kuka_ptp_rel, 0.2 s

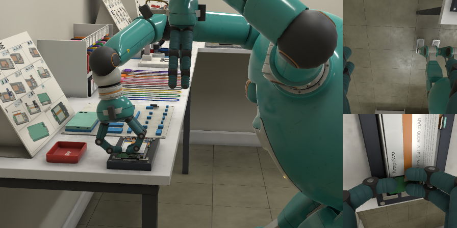R joints 132 11 -98 57 -58 80 67, 472 151 785, -21 0 -98, -98 -1 21, 10, tips 0 -12 126, 12 14 130, -12 15 130. L joints 133 117 -63 122 -55 115 -47, 320 382 1038, 0 0 -100, 0 -100 0, 126, tips 0 75 145, 12 -74 147, -12 -74 147. Torso joints 337. Base. Camera 249 1468 1251, 8 -96 -26, -100 -9 2

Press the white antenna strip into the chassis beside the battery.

R: PTP_REL {A1 0.46, A2 0.18, A3 0.28, A4 -0.07, A5 0.23, A6 0.52, A7 -0.03}
R: GRIP(14.1)
R: SET_thumb({thumb_x 0.0, thumb_y -1.9, thumb_z 1.0})
